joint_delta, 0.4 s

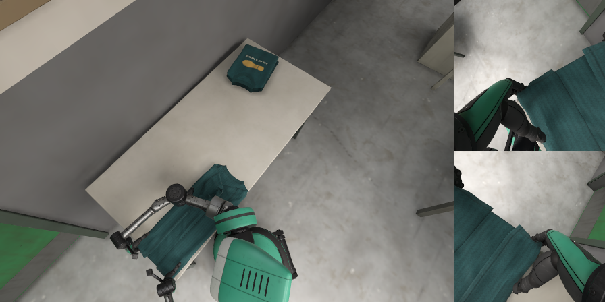R joints 92 42 -83 72 87 -89 -5, 557 -255 828, -53 -30 -79, 63 48 -60, 96, tips 16 -11 123, 21 102 125, 4 105 125, -12 105 122, -28 104 103. L joints 95 22 -93 103 80 -81 123, 422 -67 818, -41 -47 -78, -63 -48 61, 96, tips 15 11 123, 21 -100 126, 4 -104 125, -13 -105 122, -28 -103 103. Torso joints 182. Base. Camera 144 -68 2248, -10 -38 -92, -97 25 0

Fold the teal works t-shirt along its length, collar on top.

R506509507512503497503496t500508502i500499500m500497500r500494500l500495502 L525497503508512485510495t500492502i500499500m500502500r500507500l500505503 B500500500
